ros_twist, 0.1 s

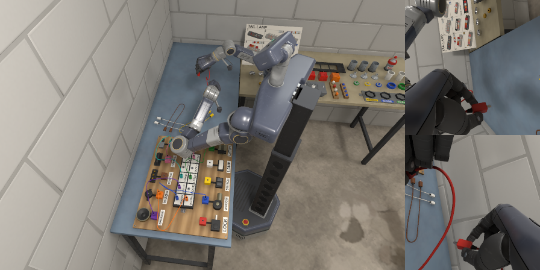R 529 -165 289, 53 -4 -85, 38 90 20, 3, tips 16 33 124, 16 57 125, 7 45 63, -10 43 56, -22 42 51. L 415 -82 251, 71 -23 -67, 31 95 0, 2, tips 16 -35 125, 16 -58 125, 6 -45 63, -10 -43 56, -22 -42 51. Base. Camera -137 907 1289, 32 -53 -79, -86 -51 0

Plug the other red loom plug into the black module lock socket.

right_twist: {linear: {x: -0.041, y: -0.070, z: -0.184}, angular: {x: -0.75, y: -0.02, z: 0.91}}
right_gripper: {position: 0.000}
right_thumb: {thumb_x: 0.000, thumb_y: 0.000, thumb_z: 0.000}
right_index: {index_x: 0.000, index_y: 0.000, index_z: 0.000}
right_middle: {middle_x: 0.000, middle_y: 0.000, middle_z: 0.000}
right_ring: {ring_x: 0.000, ring_y: 0.000, ring_z: 0.000}
right_little: {little_x: 0.000, little_y: 0.000, little_z: 0.000}
left_twist: {linear: {x: 0.000, y: 0.000, z: 0.000}, angular: {x: 0.00, y: 0.00, z: 0.00}}
left_gripper: {position: 0.000}
left_thumb: {thumb_x: 0.000, thumb_y: 0.000, thumb_z: 0.000}
left_index: {index_x: 0.000, index_y: 0.000, index_z: 0.000}
left_middle: {middle_x: 0.000, middle_y: 0.000, middle_z: 0.000}
left_ring: {ring_x: 0.000, ring_y: 0.000, ring_z: 0.000}
left_little: {little_x: 0.000, little_y: 0.000, little_z: 0.000}
cmd_vel: {linear: {x: 0.000, y: 0.000}, angular: {z: 0.00}}
